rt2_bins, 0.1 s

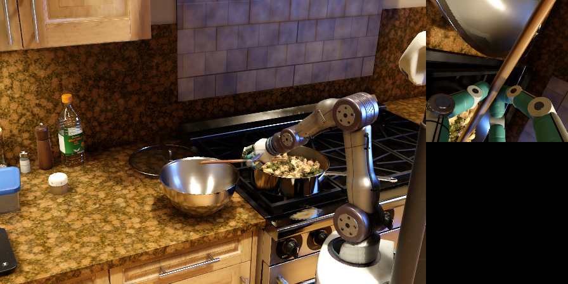R 430 -210 163, 70 -40 -60, 35 -54 76, 4, tips 0 -15 124, 5 3 122, -5 3 123. Camera 57 1239 869, 30 -87 -40, -94 -33 2

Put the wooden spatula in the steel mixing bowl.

0 131 130 132 136 138 129 255 128 128 128 128 127 128 127 128 128
